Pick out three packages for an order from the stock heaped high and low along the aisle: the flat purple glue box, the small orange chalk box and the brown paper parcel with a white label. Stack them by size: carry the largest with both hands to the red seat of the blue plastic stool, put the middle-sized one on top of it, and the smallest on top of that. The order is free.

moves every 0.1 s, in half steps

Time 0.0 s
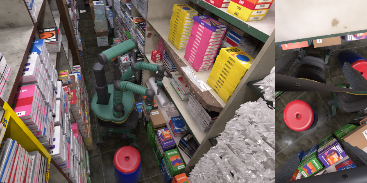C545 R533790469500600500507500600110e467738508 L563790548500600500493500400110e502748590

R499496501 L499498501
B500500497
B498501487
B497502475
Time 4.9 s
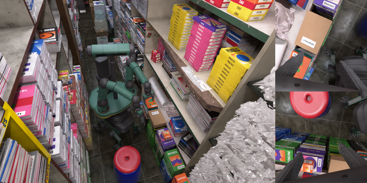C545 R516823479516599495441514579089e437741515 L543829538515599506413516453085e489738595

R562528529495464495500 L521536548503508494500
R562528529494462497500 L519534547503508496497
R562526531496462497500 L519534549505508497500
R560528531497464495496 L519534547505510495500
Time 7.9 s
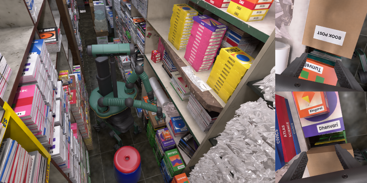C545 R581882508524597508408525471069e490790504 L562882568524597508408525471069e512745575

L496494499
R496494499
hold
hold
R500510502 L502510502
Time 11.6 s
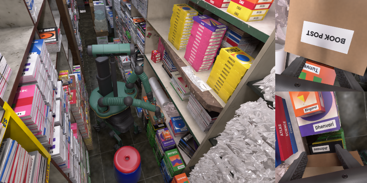C545 R577880508526596506408526471069e487785504 L559880566524597508407525474069e510745574

R451416503502504500500 L478414454498508498500
R439428489502510500500 L474426444496512497500
R430446478502514502500 L473444434497518495500
R429462474504516503500 L474458430499520496500
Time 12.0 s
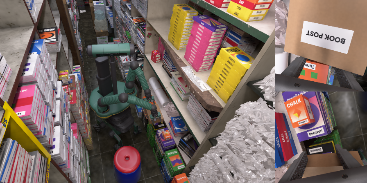C545 R565868500527596504406527479069e477770500 L552868559525597505405525482069e499740585

R429474472504518503500 L476468428499522496500
R431478472502518502500 L476474426499522496500
R431480474502518502500 L474476426499522496500
R433480474501518504500 L474476426499522496500
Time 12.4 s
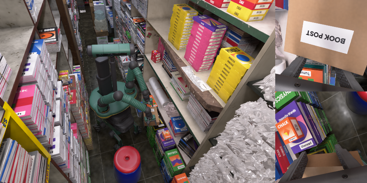C545 R551865488528596501404528493069e466760497 L546865548525597502403525496069e497740586

R431480474501520504500 L475476424497524495500
R433480476501520504500 L473478423497524495500
R437482477502518502500 L470478425497522495500
R440484479504518503500 L472478427497522495500
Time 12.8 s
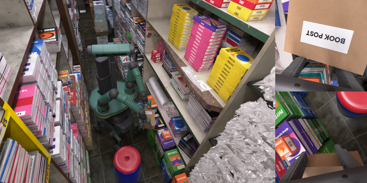C545 R538863478528596497404528504069e456753497 L542863538524597499403524508069e496740584

R449484487503516505500 L475478432497520495500
R460482494501514504500 L478480440497516493500
R473484504501510504500 L485482451497514493500
R482490512503508505500 L488482458497512495500
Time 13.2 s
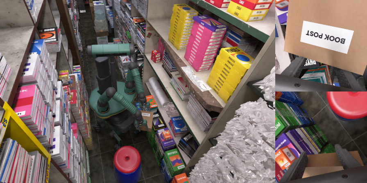C545 R528861471527596494405528514069e450750498 L538862530524597497405524518069e496740582

R493492519
R501494524504502503500
hold
hold
hold
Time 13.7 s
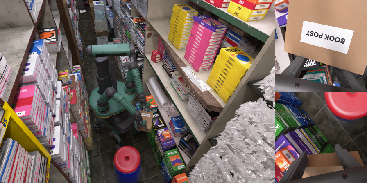C545 R527861470527596494405527515069e449750497 L537862529524597497405524519069e496740582

hold
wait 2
R501496522 L494490469497506493500e509502493
R491498517502504502500 L492492458497508493500
R480504509504508503500 L491498448495514495500
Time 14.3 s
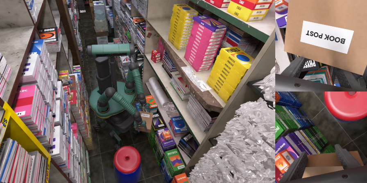C545 R525862468527596493405528517069e449750497 L537863527524597497405524521069e497741581

R471506504504512503500 L486500441495516495500
R466508499504514503500 L485502435497520495500
R460510494504518503500 L482502429497522495500
R459512492504518503500 L481506424497522495500
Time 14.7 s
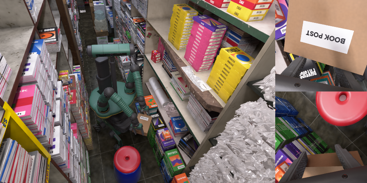C545 R516865461526596490408527529069e446749496 L535866519523597494408524532069e500742575

R459512490502518502500 L479508422495524495500
R461512490502518502500 L479506422495524495500
R461512490504518503500 L477506422495524495500
R461514490504518503500 L475506422495524495500
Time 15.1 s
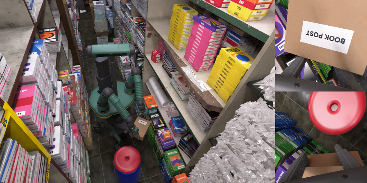C545 R506870454524596486413528542069e444749495 L533870508522597490414524545069e503746567

R463514491504518503500 L473506421495524495500
R463512491503518505500 L471506421495524495500
R463512493503520505500 L469504421495524495500
R465514493504520503500 L469504421495524495500
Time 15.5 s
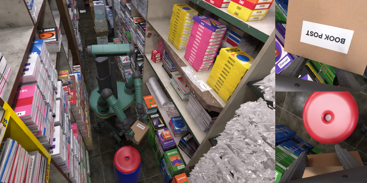C545 R496874447522596483420527554069e442749493 L530874497521597488422524557069e506751559

R465514493504520503500 L467506420492524497500
R469512491502518502500 L465506418492524497500
R469510491501518504500 L465506420494524497500
R471512492502518502500 L463506422494522497500
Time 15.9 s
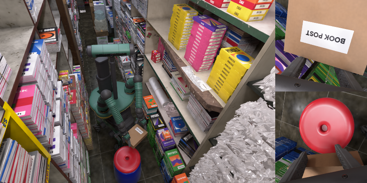C545 R486878441518596480429527565069e441750490 L527879485519597485431524569069e509757552

R471512490502518502500 L461504422494522497500
R471512490502518502500 L459504421492522497500
R473512490502518502500 L459506421492524497500
R473512490502518502500 L457506421494524497500
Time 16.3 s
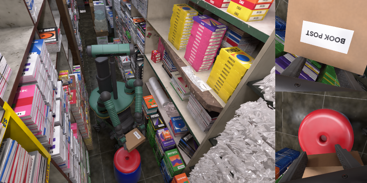C545 R477882435516596478438527573069e440752487 L524882474517597483441524577069e511764544

R475516488504518503500 L455506423494522497500
R476520486502518502500 L451514420492522499500
R474528484502518502500 L449522420492522499500
R478536483502514502500 L449530422494520499500
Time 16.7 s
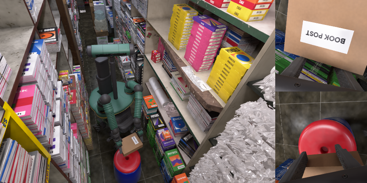C545 R467889429512596476451527583069e440755482 L519890459515597481454524585069e512774536

R482542483502512502500 L448534428494516499500
R488546486502508502500 L450540438492512499500
R494550485 L451544446492508501500e483564465
R500552486 L454546455e490566470
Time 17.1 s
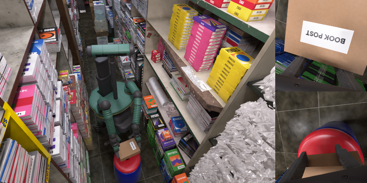C545 R461901422510596476456526586069e440763473 L515901449514597480459524588069e510788528

R503554490502498500500 L457546459e494570473
R505552493 L459544462e495570479
R505548495 L460540466e495570481
R508534497 L464528471e488554486
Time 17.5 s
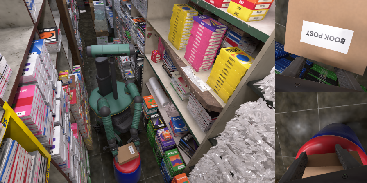C545 R457913418510597476457526586069e440773464 L512914444514597480460524588069e512803524

R512520502500496502500 L467516475e485540490
R517506509 L470500482
R520496513
hold
hold
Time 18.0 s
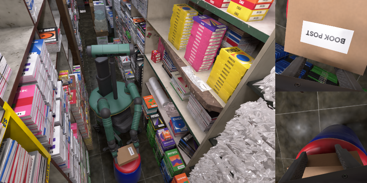C545 R457916417509596475457526586069e441777462 L511916443514597479460525588069e512808524

R522494513 L476488486
R525496510 L478490485
R527500508 L480492483496502501500
R527500508 L480492483
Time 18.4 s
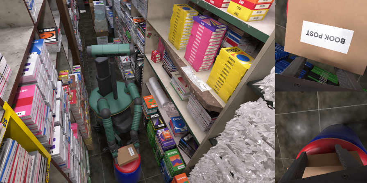C545 R457917416509597475457526586069e441778461 L512917442514597479461525589069e512810523

R527502508 L480494485
R525502512 L476496486
R523502511 L475498488
R522502513 L475498488
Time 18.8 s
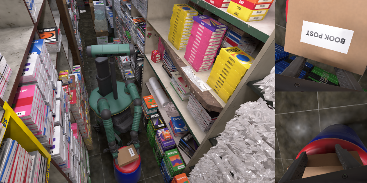C545 R458919416509597476457526587069e442780460 L513919442514597479461525589069e511812523

R522504513 L475496488
R522504513 L475496488
R522504513 L473498488e490518497
R522504513 L473498490e493520495
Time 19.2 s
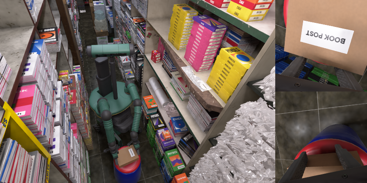C545 R458922416509597475457526587069e442782459 L513922442514597479461525589069e511815523

R524502514 L475496490e489516494
R500494502500500500500 L499494504500500500500
hold
hold
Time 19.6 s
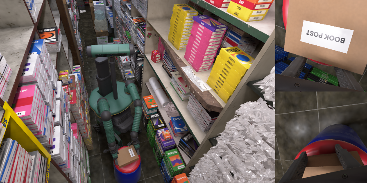C545 R457922415509597476458526587069e442783459 L512922442513597479461525589069e512816523

hold
hold
hold
R490492497 L513490506
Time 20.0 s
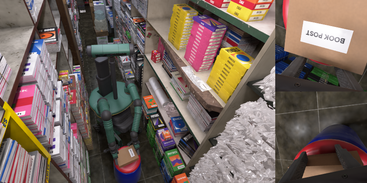C545 R457922416509597476457526587069e442783459 L513922442513597479461525589069e512816523

R483486493 L523482511
R483470493 L519458511
R490452497 L507432507
R496434501 L501412506
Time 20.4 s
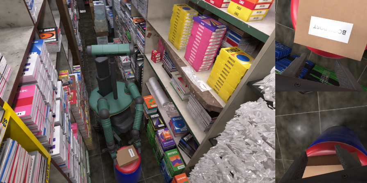C545 R455917414509597476457526587069e438778460 L516915443514597478461525589069e515808525

R500422502 L503400510500500500504
R503414507 L504398525500498500500
R506410513500498500500 L510404542500496500506
R511412524500496500500 L515416563500494502500
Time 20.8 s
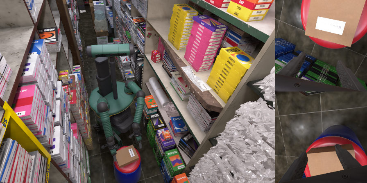C545 R455897416509596475456526586069e435765469 L517892449514596478459526588077e518790531

R517416535500494500500 L521428578500494502505e532416557
R526424544500490500500 L522436586500494502500
R529430551502490498500 L523440590502492502504
R530434555502490498500 L523442590502492502500
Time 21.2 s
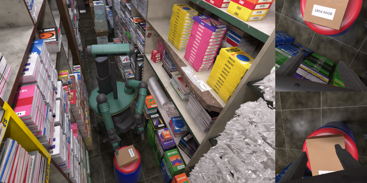C545 R461882425511596476451526583069e433753481 L522879467514596478455526585086e523771545

R530434557502488500500 L523442590502492500505
R532434559502488500500 L523442590500492500500
R534434559502488498500 L523442590500492502505
R532436559500488498500 L521442590502494502500
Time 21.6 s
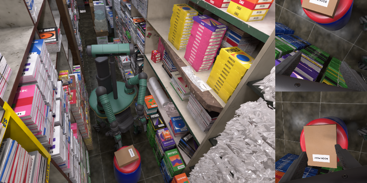C545 R468868437514597478444526579069e430745495 L527867486515596478450527582096e522756561

R532436557500490498500 L523442590502494502505
R532434557502490498500 L524442588500492502500
R532434557502488500500 L524442588500492502504
R529440553502488500500 L522442586502492502500
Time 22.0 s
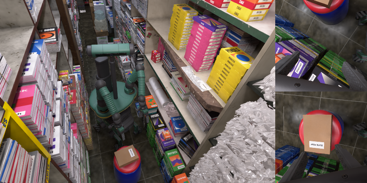C545 R474855449516596479438526574069e427740510 L532855505516596478446527579105e514745580

R528446546502490498500 L521444582502494502503e431466571
R523454540502492498500 L518452571500494502500
R518464531500494498500 L514464557
R510480518 L508478531
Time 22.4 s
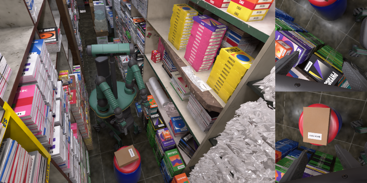C545 R479846457518596480434527571069e425738520 L535847518516596478443527577108e495739590

R503492507
hold
hold
hold
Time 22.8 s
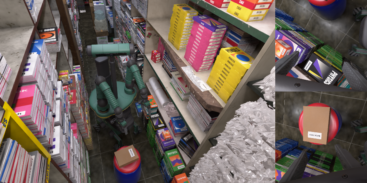C545 R479846457518596480434526571069e425738521 L536847518516596479443526577108e492738590

L499496504500498500500
R501492504 L502492512e488498502
R505486511500498500500 L503486519e479498505
hold
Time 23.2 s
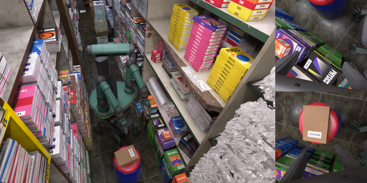C545 R479845458518596481434526570069e424738522 L536845520516596479442526577108e489738590

R501494504
hold
L500498502
hold
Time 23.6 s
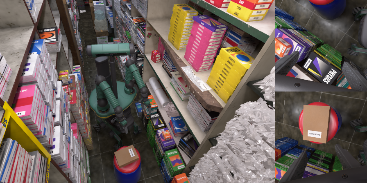C545 R480845458518596481434526570069e424738522 L536845521516596479442526577108e488738590

hold
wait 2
R500498502 L502498502
hold
hold
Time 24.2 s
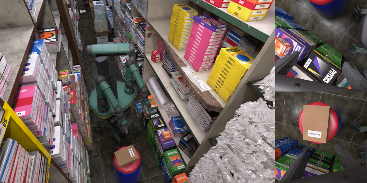C545 R480845458518596481434526570069e424738522 L536845521516596479442526577108e488738590

hold
R500496502 B500500499
B502499493
B506498480
B511496466
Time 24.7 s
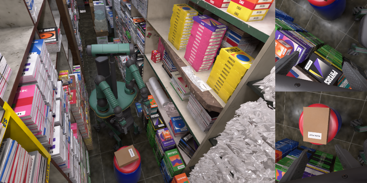C545 R477845457517596480436527572069e423738522 L535845518515596478444526579108e490738588

B514495454
B517494444
B520493436
B521492431
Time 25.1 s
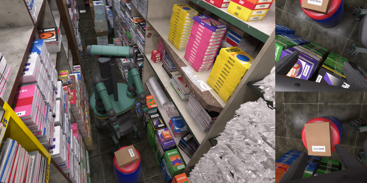C545 R461845445514596477449526582069e419738518 L528845495511596476458526587108e495738573

B521491428
B521492429
B521492433
B519493440
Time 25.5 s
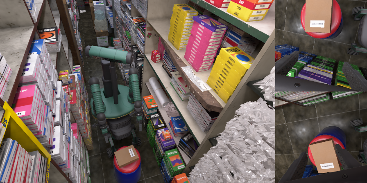C545 R436845435509596475468526591069e411738516 L513845469506597475478526594108e498738552

B515494449
B512496460
B508497473
B504499487
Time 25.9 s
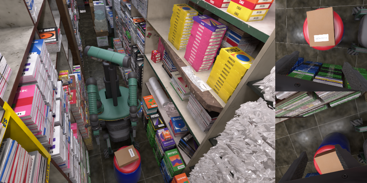C545 R421845431506596474480526594069e407738515 L502845455503597474490526596108e497738540

hold
hold
hold
hold
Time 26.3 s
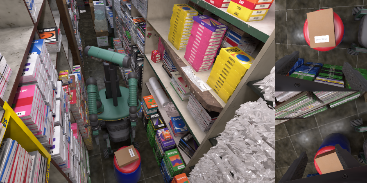C545 R421845431505596474480526594069e407738515 L502845455502596474491526596108e497738539

hold
hold
hold
R501492502 L501494502
R501486502e500490500 L501486502e500490500
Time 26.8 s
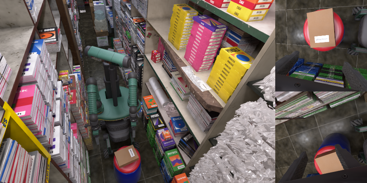C545 R421844431505596474480526594069e407738515 L502845455502597474491526596108e497738539

R499480503e499480498 L501478502e502480499
R499474503e498472496 L499472503e503472497
R500468500e499468498 L499468503e501468497
R500460500e499462498 L501462502e501462497
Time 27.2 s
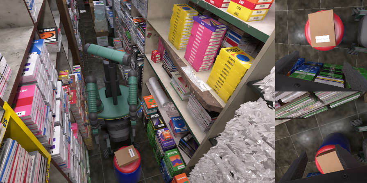C545 R421838431505596474480526594069e407733515 L502839455502597474491526596108e497733539

R499454503e500458500 L501456502e502458499
R501450502e501456502 L501450502e498456501
R501444502e502456504 L499444503e493456505
R499444503e502456504 L501444502e495456504
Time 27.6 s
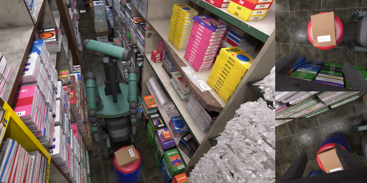C545 R421828431505596474480526594069e407723515 L502828455502596474491526596108e496724540

R499450503e501456502 L501448502e499456503
R501454502e499458498 L500454500e502458499
R501456502e499458498 L500456500e502458499
R501456502e499458498 L501456502e502458499
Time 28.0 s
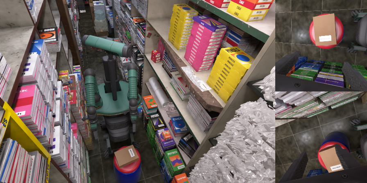C545 R421818431505596474480526594069e407714516 L502819455502596474491526596108e496714540

R501458502e499458498 L499458503e502458499
R501456502e499458498 L499456503e500458500
R499454503e500458500 L501454502e498458501
R498454501e500458500 L501454502e500458500
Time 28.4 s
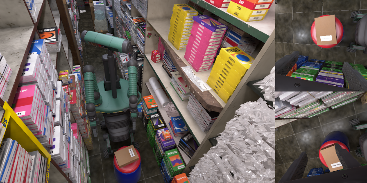C545 R421809431505596474480526594069e407705516 L502810455502596474491526596108e496705540

R500456500e501458497 L499458503e502458499
R501458502e501458497 L499458503e503458497
R501454502e500458500 L501454502e502458499
R501454502e500458500 L501454502e500458500
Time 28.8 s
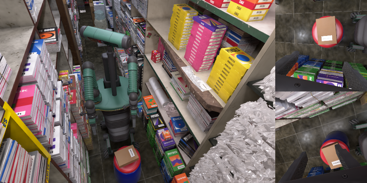C545 R421800431505596474480526594069e407696516 L502801455502597474491526596108e496696540

R499456503e499458498 L501456502e501458497
R499454503e500458500 L501454502e500458500
R501454502e500458500 L499454503e500458500
R501456502e499458498 L499456503e500458500
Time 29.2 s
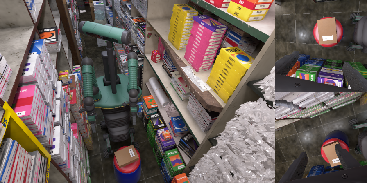C545 R421791431505596474480526594069e407687516 L502792455502596474491526596108e496687540

R501458502e499458498 L501458502e501458497
R499458503e499458498 L501458502e503458497
R499454503e500458500 L501454502e502458499
R501454502e500458500 L501454502e500458500
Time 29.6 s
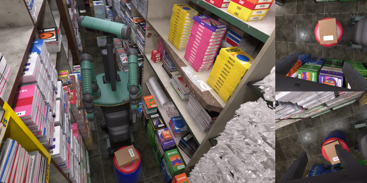C545 R421784431505596474480526594069e407678516 L502784455502597474491526596108e496678540

R501456502e499458498 L501456502e502458499
R499456503e499458498 L499456503e502458499
R499454503e500458500 L499454503e500458500
R501456502e501458497 L501456502e501458497
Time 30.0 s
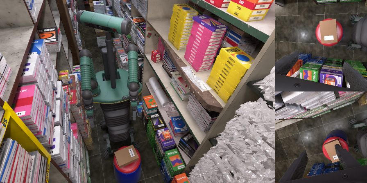C545 R421773431505596474480526594069e407669516 L502774455502596474491526596108e496669540

R501454502e500458500 L501454502e500458500
R499456503e499458498 L501458502e502458499
R501454502e500458500 L499456503e500458500
R501456502e501458497 L499456503e502458499
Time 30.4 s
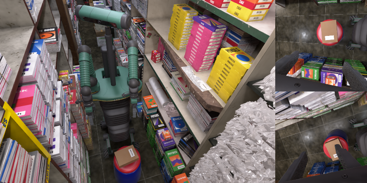C545 R421764431505596474480526594069e407660516 L502765455502596474491526596108e496660540

R501456502e499458498 L499456503e502458499
R499456503e500458500 L501454502e500458500
R499456503e499458498 L502456504e500458500
R499456503e499458498 L501456502e502458499
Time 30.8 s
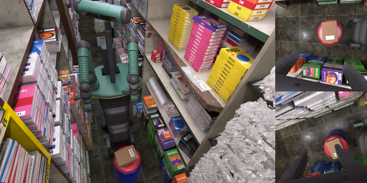C545 R421756431505596474480526594069e407651516 L502756455502596474491526596108e496651540

R502456504e500458500 L499456503e502458499
R501456502e499458498 L501458502e501458497
R501462502e499458494 L501462502e505458496
R501468502e499460492 L501468502e508460492
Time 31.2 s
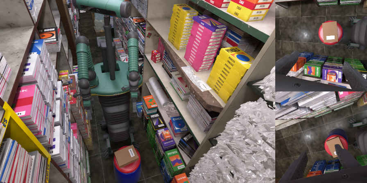C545 R421748431505596474480526594069e407642515 L502748455502596474491526596108e497643540

R499476503e499470494 L499476503e505470496
R501482502e499482498 L501482502e502482499
R501488502e500494500 L499488503e500494500
hold
